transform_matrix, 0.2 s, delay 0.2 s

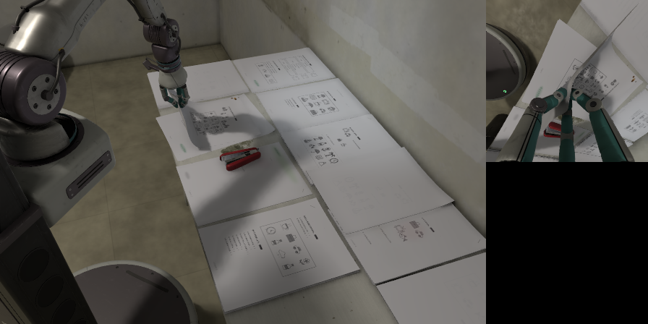R 493 19 100, 16 1 -99, 78 -61 12, 0, tips 0 -7 125, 5 3 125, -6 4 124. Camera -283 -558 776, 65 32 -69, 44 -90 0
matrix: 0.604 0.781 0.158 0.493 0.791 -0.612 0.006 0.019 0.101 0.121 -0.987 0.100; gripper: 0.000; thumb: 0.000 -0.007 0.125; index: 0.005 0.003 0.125; middle: -0.006 0.004 0.124

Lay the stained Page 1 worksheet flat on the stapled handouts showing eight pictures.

matrix: 0.604 0.781 0.158 0.497 0.791 -0.612 0.006 0.016 0.102 0.121 -0.987 0.121; thumb: 0.000 0.002 0.120; index: -0.003 -0.002 0.119; middle: 0.002 -0.001 0.120
